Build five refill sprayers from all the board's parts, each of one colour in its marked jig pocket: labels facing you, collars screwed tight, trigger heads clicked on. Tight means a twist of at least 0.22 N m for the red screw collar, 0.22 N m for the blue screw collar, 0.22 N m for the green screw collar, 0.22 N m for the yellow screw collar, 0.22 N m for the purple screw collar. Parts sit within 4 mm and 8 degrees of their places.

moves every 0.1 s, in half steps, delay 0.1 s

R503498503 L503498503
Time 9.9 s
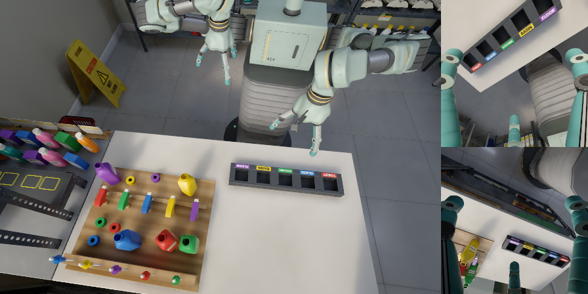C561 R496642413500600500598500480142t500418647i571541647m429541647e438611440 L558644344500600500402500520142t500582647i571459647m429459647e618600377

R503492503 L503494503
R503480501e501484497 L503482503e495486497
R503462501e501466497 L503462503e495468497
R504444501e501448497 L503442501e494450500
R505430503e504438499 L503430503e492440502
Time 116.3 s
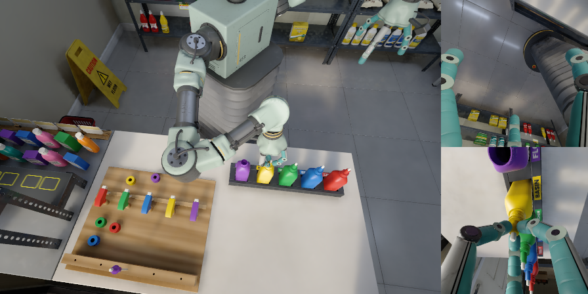C561 R540678333513597482574503567010t500487645i511506645m489507645e471633312 L621619407500600500431500428142t500582647i571459647m429459647e630576475

hold
hold
hold
R498498502
R496498502
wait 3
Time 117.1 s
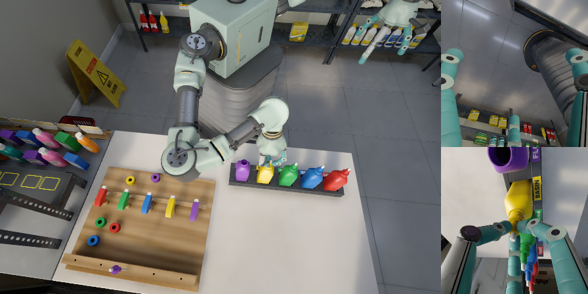C561 R540679333513597481574503567010t500487645i511506645m489507645e471633313 L621619407500600500431500428142t500582647i571459647m429459647e630576475

Rt500505498i495496497m505497497
R500496502t500502499i498499499m502499499
Rt500499500i501500500m499500500
R500490502t500498500i502501500m498501500
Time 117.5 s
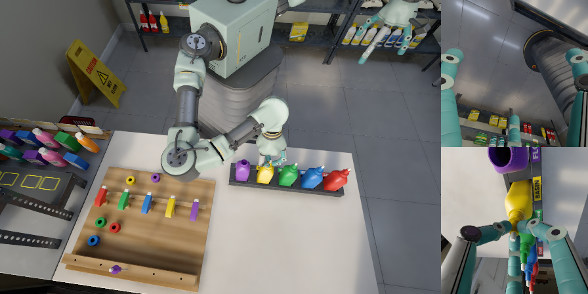C561 R540679333513597482574503567011t500487646i511506645m488507645e471633313 L621619407500600500431500428142t500582647i571459647m429459647e630576475

R498462502t500497500i503502500m497502500
R490432500t500496500i504502500m496502500
R458416485500508500500t500487501i511507501m489507501
R416422469502518500500t500486501i512507501m489507501
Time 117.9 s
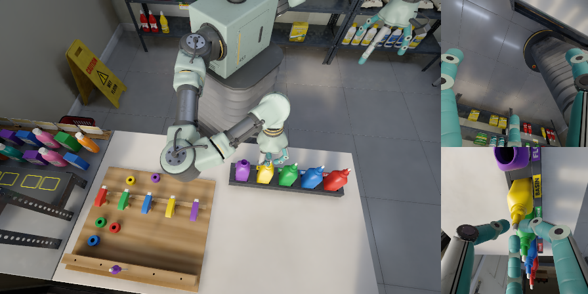C561 R539672332513597481574503567019t500483646i515508645m485509645e471630312 L621620407500600500431500428142t500582647i571459647m429459647e630576475

R377450452502528500500m491506501
R351478442502534500500t500495500m495503501
R337498436502536500500t500498500
R333506434502538500500i501501500
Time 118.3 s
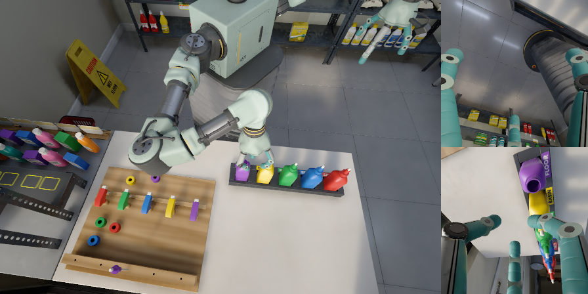C561 R520665324510598481583502555044t500470647i526515646m475515646e453624314 L621619407500600500431500428142t500582647i571459647m429459647e630576476

R335506430502538500500m499500500
R339506426500540500500
R345506418500538500500i501500500
R347506410500540500500
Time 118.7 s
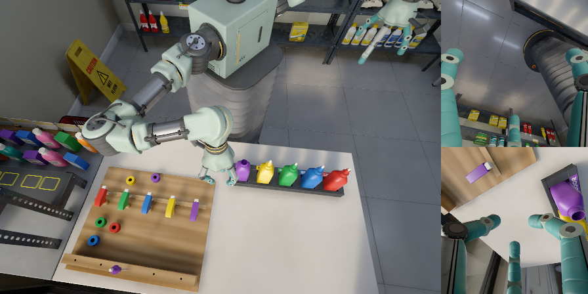C561 R493667312507598480593501536045t500469647i526515646m474515647e423621328 L621619407500600500431500428142t500582647i571459647m429459647e630576475

R351506404500538500500
R353506400500540500500e441480561
R355506396500538500500
R360506392500540500500
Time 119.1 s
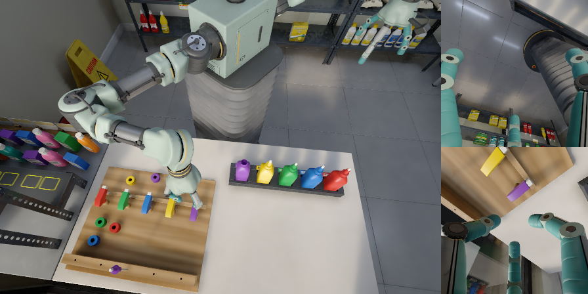C561 R469668296502598480599501515046t500469647i527515646m473515647e407615342 L621619407500600500431500428142t500582647i571459647m429459647e630577475

R362506388500538500500
R364506386500538500500
R368506384500538500500
R370506382500538500500
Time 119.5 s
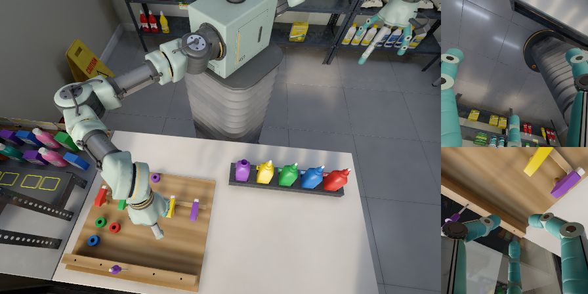C561 R446670277499598481600500493046t500469647i527515646m473515647e404614346 L621619407500600500431500428142t500582647i571459647m429459647e630577475

R378506384498538500500
R386506390498534500500
R407504409498530500500
R429502429500522502500
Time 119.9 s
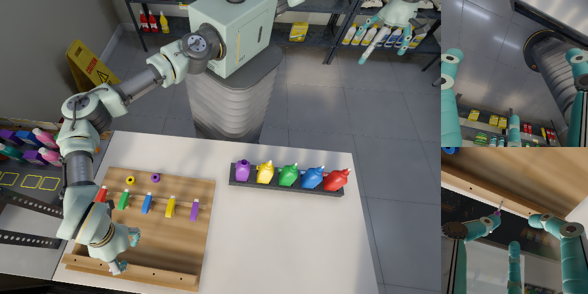C561 R426671258496598482596499473046t500469647i527515646m473515647e410616339 L621619407500600500431500428142t500582647i571459647m429459647e630577475

R459500459500514502500
hold
R498498498
hold
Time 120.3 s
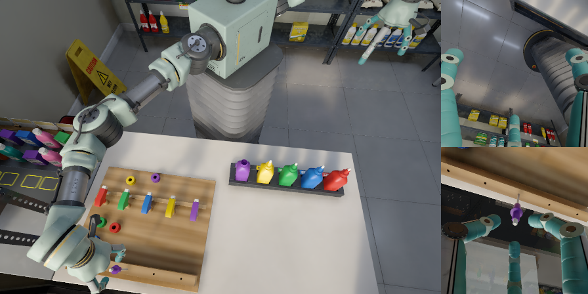C561 R418671251494598483594499465046t500469647i527515646m473515647e417620332 L621620407500600500431500428142t500582647i571459647m429459647e630577476

hold
hold
hold
hold
R504496504
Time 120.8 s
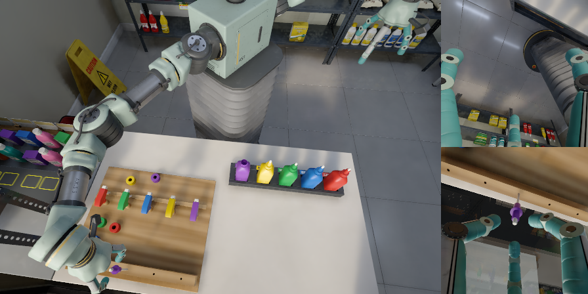C561 R418672251494598482594500465046t500469647i527515646m473515647e418620332 L621619407500600500431500428142t500582647i571459647m429459647e630577476

R504496504
hold
hold
R500514500t500504500i497498500m504498500
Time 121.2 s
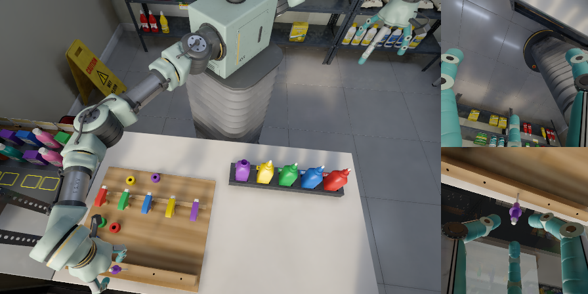C561 R419672251494598482594500465046t500469647i527515646m473515647e418620332 L621619407500600500431500428142t500582647i571459647m429459647e630577476

R500530498502500498500t500512500i490495500m510494500
R498542496t500512500i490495500m510494500
R498542496t500512500i490494500m511494500
R496534498t500508500i490494500m510494500
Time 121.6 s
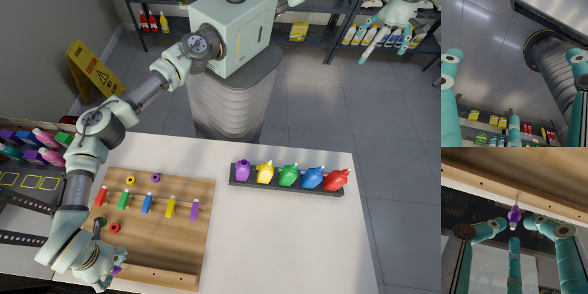C561 R419676250494598483594499465026t500480647i519511647m482510647e419621331 L621619407500600500431500428142t500582647i571459647m429459647e630577476

R498524500i496497500m505497500
R498512502t500504500i495497500m505497500
R500504504t500502499i497499499m503498498
Rt500505498i493496497m507496496
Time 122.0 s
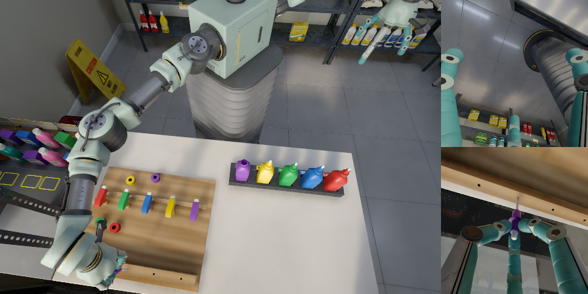C561 R418681249495598483594499465012t500487647i513507647m488507647e420622330 L621619407500600500431500428142t500582647i571459647m429459647e630577476

R500500504t500508496i490494494m511494493
Rt500508496i490494494
hold
hold
hold
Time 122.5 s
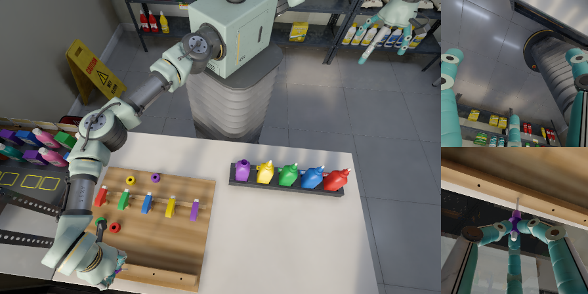C561 R418681249494598483594499465009t500488646i511506646m489506646e420622330 L621619407500600500431500428142t500582647i571459647m429459647e630577475

hold
R500462504
R502424504
R506374508500498500500
R514348518500496500500
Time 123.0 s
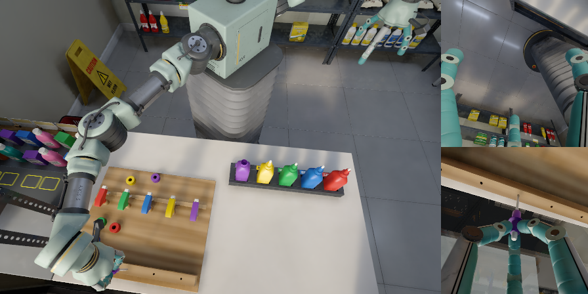C561 R418675249494598483594499465009t500488646i511506646m490506646e420621330 L621619407500600500431500428142t500582647i571459647m429459647e630577475

R537350547500490500500
R565372577500482500500
R589418603502474502500
R606462622502470502500e441496551 Le500500496
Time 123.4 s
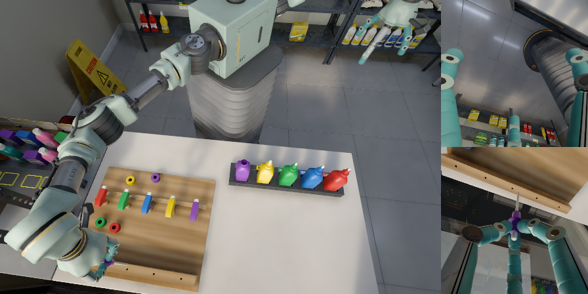C561 R425652256496598483596499472009t500488646i512506646m490506646e418618331 L621620407500600500431500428142t500582647i571459647m429459647e630577476

R616496634504466502500
R622514640504466500500
R626518640506464500500
R628516640506464500500
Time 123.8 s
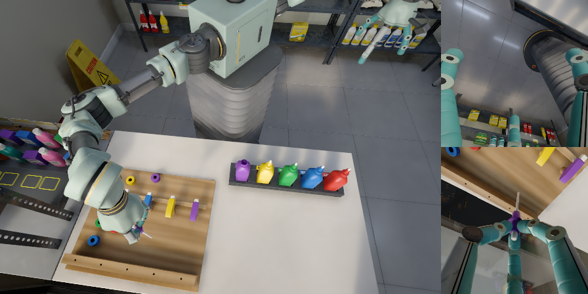C561 R444650276497598482599501489009t500488646i512506646m490506646e409617340 L621619407500600500431500428142t500582647i571459647m429459647e630576475

R632506636506462500500
R634498634506462500500
R638488628504462500500
R640478624504464500500
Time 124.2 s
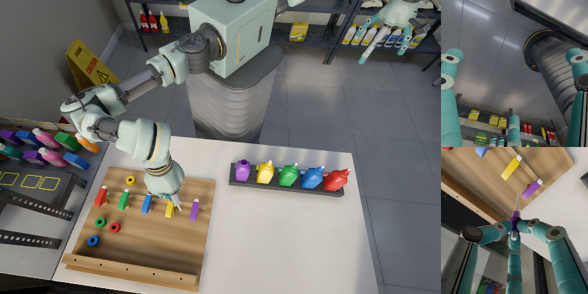C561 R465651297500599484599502510009t500488646i512506646m490506646e408617341 L621619407500600500431500428142t500582647i571459647m429459647e630576475

R642466618504464500500
R642456614504464500500e617488410 Le500500498
R645446608504462500500e641474408
R645440604504462502500e655448416
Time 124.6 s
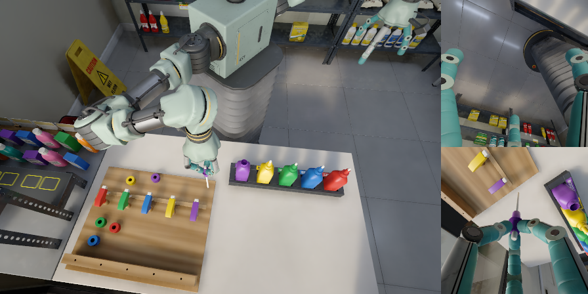C561 R488646315503599485596502530009t500488646i512506646m490506646e420617330 L621619407500600500431500428142t500582647i571459647m429459647e630576475

R641438598504464502500e663438428
R631444592502468502500e657430448
R603474573502474502500e624452466
R569508553502482500500e586486479
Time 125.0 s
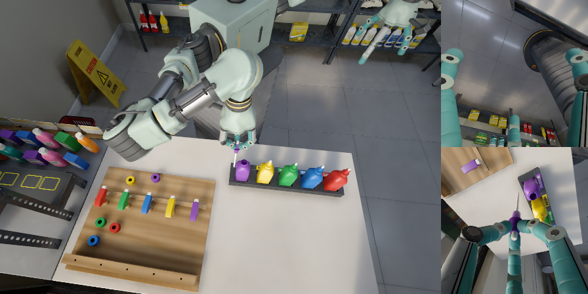C561 R511637330504599487588503548009t500488646i512506646m490506646e445608317 L621619407500600500431500428142t500582647i571459647m429459647e630576475

R536522530
hold
R502506506
hold
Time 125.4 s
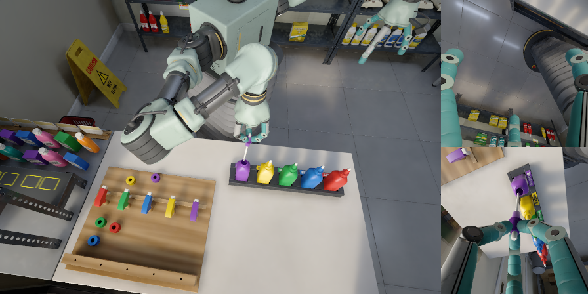C561 R518640335504599488585503553009t500488646i512506646m490506646e456606315 L621619407500600500431500428142t500582647i571459647m429459647e630576476

hold
hold
hold
hold
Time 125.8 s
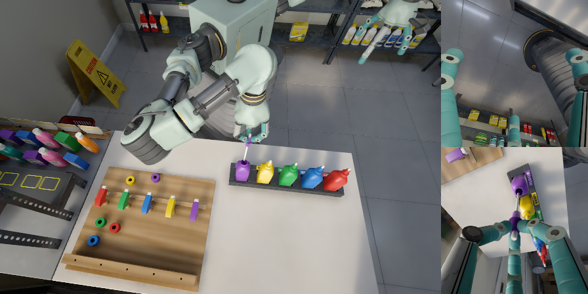C561 R518640335505599488585502553009t500488646i512506646m490506646e456606315 L621619407500600500431500428142t500582647i571459647m429459647e630576476

R496498502
hold
Rt500508496i490495494m509494495
hold
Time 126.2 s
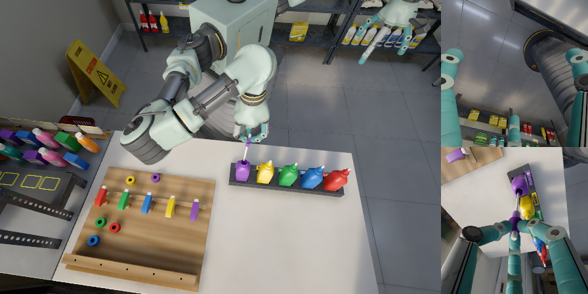C561 R518640335505599488585502553009t500488646i512506646m490506646e456607315 L621619407500600500431500428142t500582647i571459647m429459647e630576475

hold
R500502504
R500512506498500498500
R500534504
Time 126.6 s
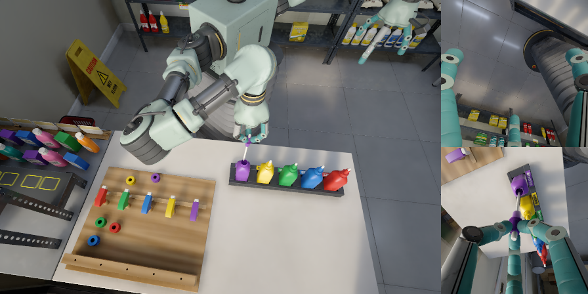C561 R518640335505599488585502553009t500488646i511507646m490506646e456607315 L621619407500600500431500428142t500582647i571459647m429459647e630576475

R500556504
R500580502
R500594502
R498602502
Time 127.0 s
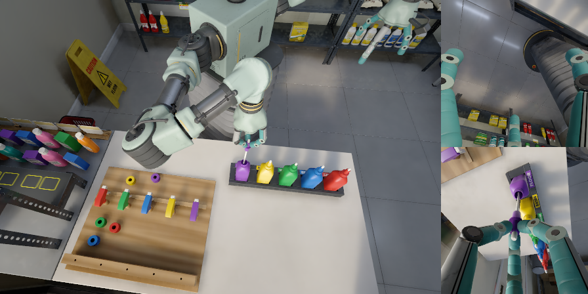C561 R518650335506599487585502553009t500488646i511507646m490506646e455612314 L621619407500600500431500428142t500582647i571459647m429459647e630576475

R498602502
R498602504
R498598504
R498586504
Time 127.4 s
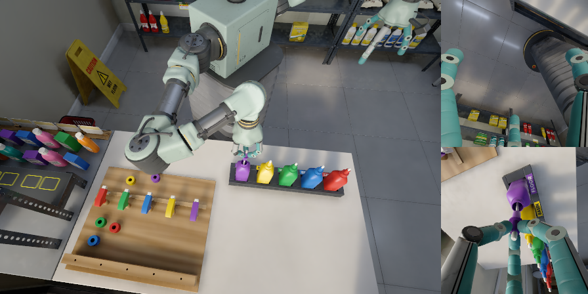C561 R518667335505599487585502553009t500488646i511507646m490506646e452621314 L621619407500600500431500428142t500582647i571459647m429459647e630576475

R498566504
R498540504
hold
hold
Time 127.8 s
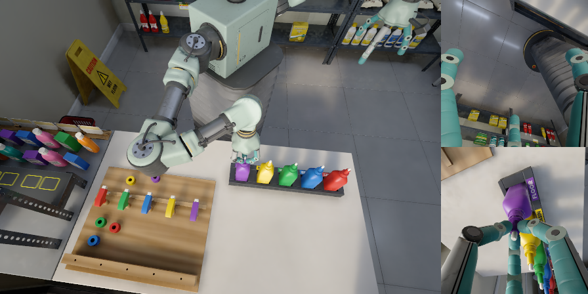C561 R518678335506599488585502553009t500488646i511507646m490506646e451628315 L621619407500600500431500428142t500582647i571459647m429459647e630576475

R500498502
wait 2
Rt500504498i495497498m505497498
R500496502t500501500i499500500m501500500
Rt500498500i501501500m499501500
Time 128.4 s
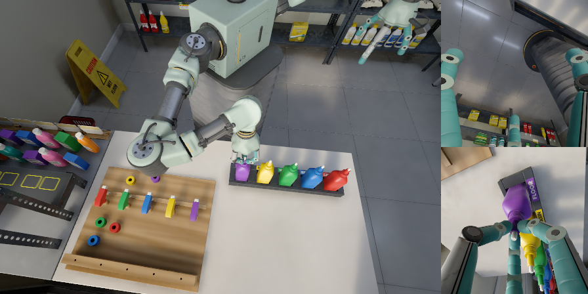C561 R518679335506599487585502553009t500488646i512507646m489506646e450628315 L621619407500600500431500428142t500582647i571459647m429459647e630576475

R500490502t500497500i502501500m498501500
R500464504t500496499i503502499m497502499
R492434500500496500500t500492500i507504500m492504500
R462420487500476500500t500484500i514508500m486508500
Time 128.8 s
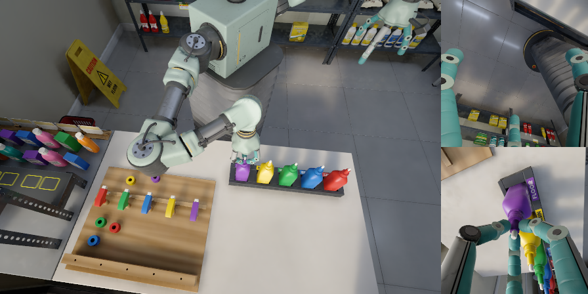C561 R518677335506599487585502553015t500485646i514508646m487507646e451628315 L621619407500600500431500428142t500582647i571459647m429459647e630576475

R422426469502454500500t500478501i520511501m480511501
R383456452504430502500t500481500m483510500
R355484440504414502500t500489500
R345506436504408504500
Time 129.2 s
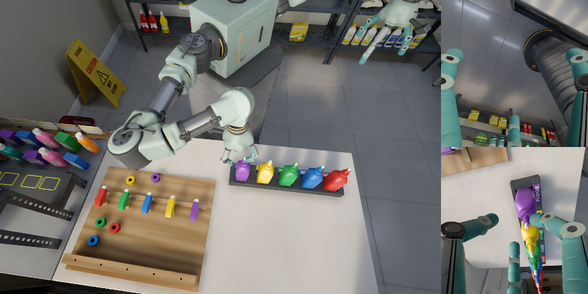C561 R509666331508599490572502569056t500463647i531518647m470517647e437621320 L622620407500600500431500428142t500582647i571459647m429459647e630576476

R343514434502406504500i502501500
R345520436502404506500i501501500e378482610
R345522436500402506500e401482605
R345528436500402506500
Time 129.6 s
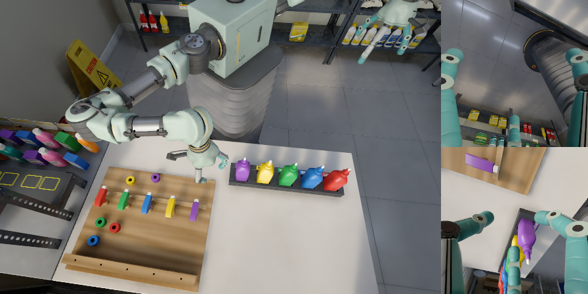C561 R483668320510599497529501596065t500459647i535520647m465520646e410617339 L621619407500600500431500428142t500582647i571459647m429459647e630576475

R345532436500402506500
R343538434498404506500
R345542436498404506500e473476544
R345546436496406504500e484482530
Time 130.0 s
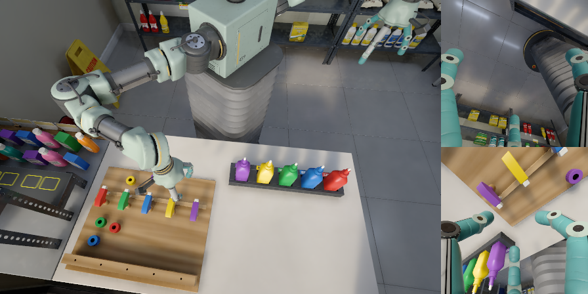C561 R458673309507600502475500597066t500459647i535520647m465520646e399613353 L621619407500600500431500428142t500582647i571459647m429459647e630576475

R349552438496406504500e492488516
R349556438496406504500e498490506
R351560440494406506500e504496494
R351562440494406504500e508508486
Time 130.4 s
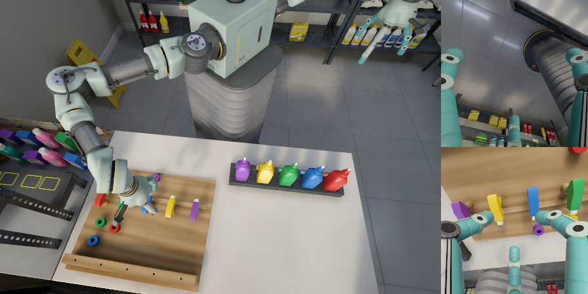C561 R430683297504600504425500566066t500459647i535520647m465520646e397611357 L621619407500600500431500428142t500582647i571459647m429459647e630576475

R353562440494408504500
R359562442494412502500
R371564446494420502500
R403566461494440502500
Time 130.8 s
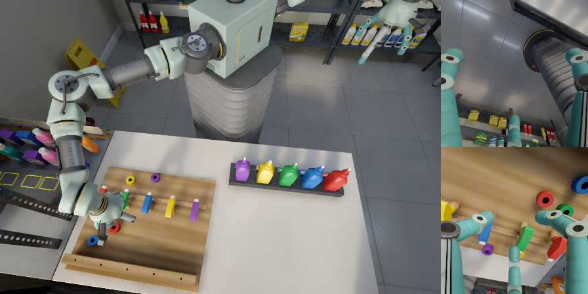C561 R409693288501600502404501528066t500459647i535520647m465520646e398612354 L621619407500600500431500428142t500582647i571459647m429459647e630576475

R438564477496462502500
R472544490496480502500
R490522498
hold
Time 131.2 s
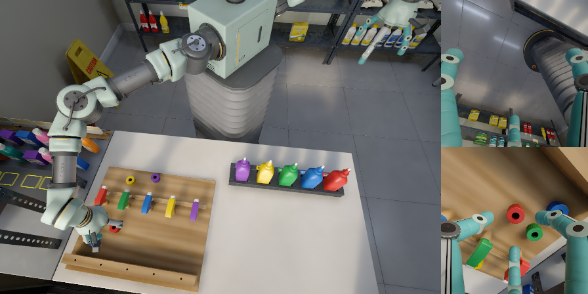C561 R396704283500600501400500501066t500459647i535520647m465520646e402617348 L621619407500600500431500428142t500582647i571459647m429459647e630576475

hold
hold
hold
R498518504t500508500i493496500m506496500
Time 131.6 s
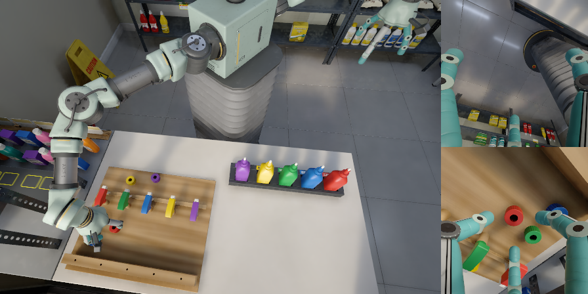C561 R396705283500600500400500499066t500459647i535520647m465520646e403617347 L621619407500600500431500428142t500582647i571459647m429459647e630576476

R498540506t500512500i490494500m510494500
R500554508t500512500i489494500m510494500
R500554506t500512500i489494500m510494500
R500544504t500505500i494496500m509495500
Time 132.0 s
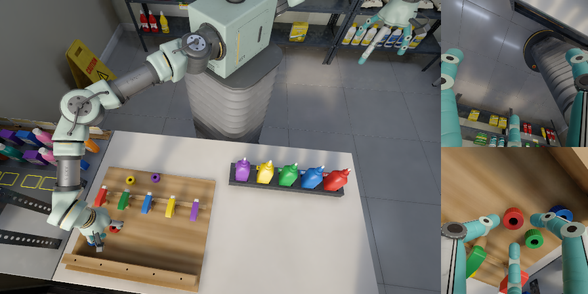C561 R395711283500600500400500499043t500471647i526515647m474515646e404620345 L621619407500600500431500428142t500582647i571459647m429459647e630576475

R500530504t500505500i495497500m504498500
R502518504t500501500i496498500m504498500
R500508504t500506498i492496497m506497497
Rt500512495i485491492m514492493
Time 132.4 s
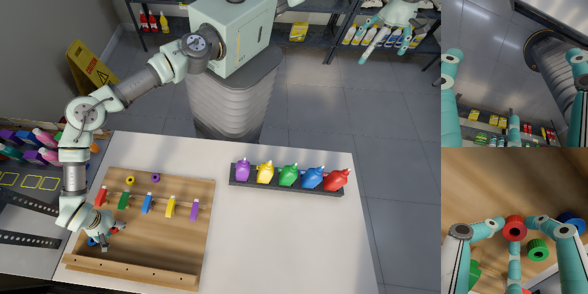C561 R395716283500600500400500499033t500476647i521512647m479512647e406621343 L621619407500600500431500428142t500582647i571459647m429459647e630576475

Rt500517492i479488488m519489489
Rt500516493i480489489
hold
R500500502i481489490m518490491
hold
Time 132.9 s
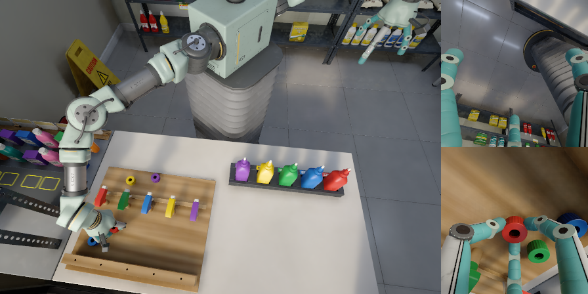C561 R395717283500600500400500499029t500478646i519511646m480511645e406621343 L621619407500600500431500428142t500582647i571459647m429459647e630576475

hold
hold
R506466504
R514432504500498500500e476482528
R546400503500490500500e469472540
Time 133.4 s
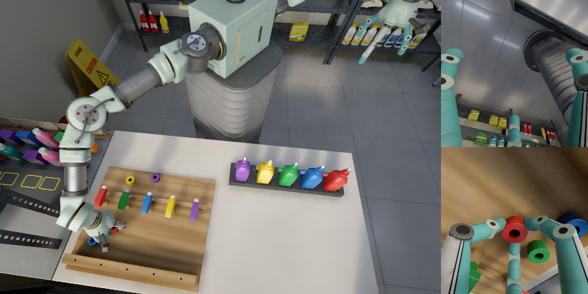C561 R396716283500600500400500499029t500478646i519511646m480511645e406621343 L621619407500600500431500428142t500582647i571459647m429459647e630576475

R582390503500482500500
R624404504500472500500
R648426504500468502500
R666444502500464500500
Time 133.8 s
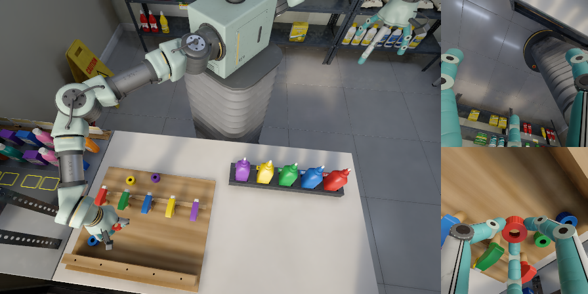C561 R406701283500600500400500491029t500478646i519512646m480511645e401616349 L621619407500600500431500428142t500582647i571459647m429459647e630576476

R670454500500462500500
R670456500500462500500
R670454502500462500500
R670454506500464500500
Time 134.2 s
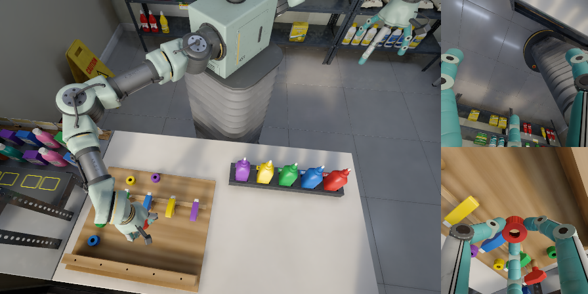C561 R434693283499600500405499470029t500478646i519512646m480511645e405615345 L621620407500600500431500428142t500582647i571459647m429459647e630576475

R672456510500462500500
R672458514500462498500
R672460516500462498500
R672462522502462498500e595532425
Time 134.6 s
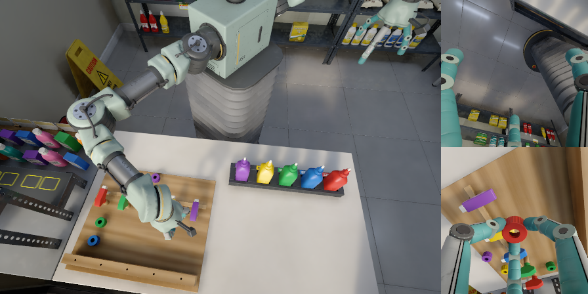C561 R465685284500600500414499448029t500478646i519512646m480511645e417621333 L621619407500600500431500428142t500582647i571459647m429459647e630576475

R672466526502462500500e605526427
R672466532500460500500
R672468536500460500500
R671470540500460500500
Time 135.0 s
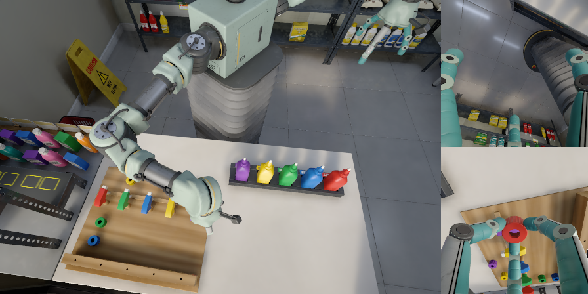C561 R493680288500600500427500431029t500478646i519512646m480511645e434624321 L621620407500600500431500428142t500582647i571459647m429459647e630576475

R669472542500462500500
R669474546500462500500
R667474548498462500500
R667476552500460498500
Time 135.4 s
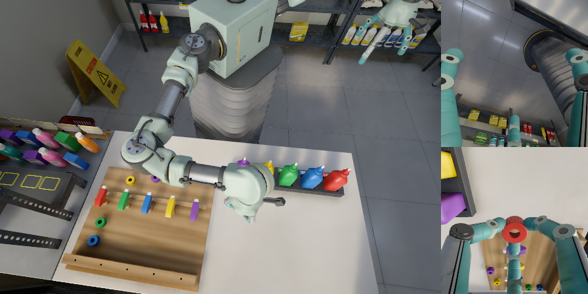C561 R517677293499600500442500418029t500478646i519512646m480511645e451625315 L621619407500600500431500428142t500582647i571459647m429459647e630576476

R667476552500460498500
R667478556500462498500
R667480558498462500500
R665480560498462500500
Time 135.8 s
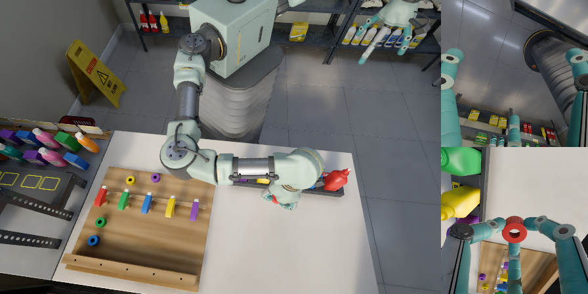C561 R545673301500600501462501408029t500478646i519512646m480511645e476623312 L621619407500600500431500428142t500582647i571459647m429459647e630576476

R665482560498460500500i482488490e670484532
R665482562500460498500e669486548
R663484562500462498500e667488562
R655484562500464498500
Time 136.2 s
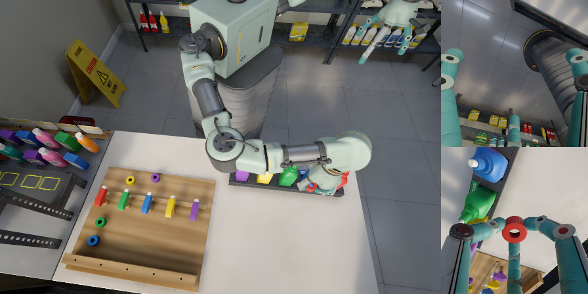C561 R572671310499600500483500401029t500478646i519511646m480511645e503620316 L621620407500600500431500428142t500582647i571459647m429459647e630576476

R643486558500466498500
R617488550498472498500
R587490539498478498500
R552492525498486498500
